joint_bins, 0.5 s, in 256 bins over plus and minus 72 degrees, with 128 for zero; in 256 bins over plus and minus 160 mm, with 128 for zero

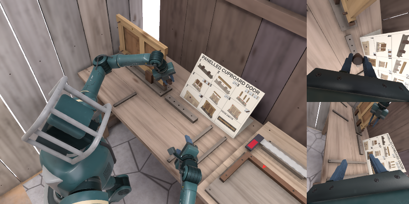R joints 82 44 -75 110 -73 40 -85, 462 10 224, 16 87 -46, 53 32 79, 67. L joints 96 71 -78 99 -103 91 114, 508 421 213, 39 13 -91, 92 -7 38, 30. Torso joints 319. Base. Camera 206 -525 1170, 15 64 -75, 98 -21 1

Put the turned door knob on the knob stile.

128 128 128 128 128 128 128 155 135 162 141 150 121 125 136 48 128 128 128 128
